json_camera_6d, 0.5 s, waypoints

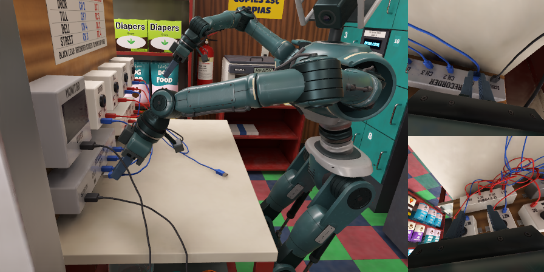R -142 -242 1110, -60 75 28, 5 38 -92, 50. L -205 85 685, -61 74 29, 6 40 -92, 14. Base. Camera 456, 4 -92 -38
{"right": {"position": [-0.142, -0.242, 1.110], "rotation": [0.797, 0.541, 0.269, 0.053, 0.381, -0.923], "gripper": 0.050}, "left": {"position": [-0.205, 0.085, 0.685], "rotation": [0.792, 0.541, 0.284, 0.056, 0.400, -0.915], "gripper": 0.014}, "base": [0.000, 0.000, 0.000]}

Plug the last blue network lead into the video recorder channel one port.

{"right": {"position": [-0.142, -0.243, 1.110], "rotation": [0.791, 0.549, 0.271, 0.053, 0.380, -0.923], "gripper": 0.050}, "left": {"position": [-0.234, 0.101, 0.700], "rotation": [0.794, 0.533, 0.291, 0.065, 0.402, -0.913], "gripper": 0.000}, "base": [0.000, 0.001, 0.000]}
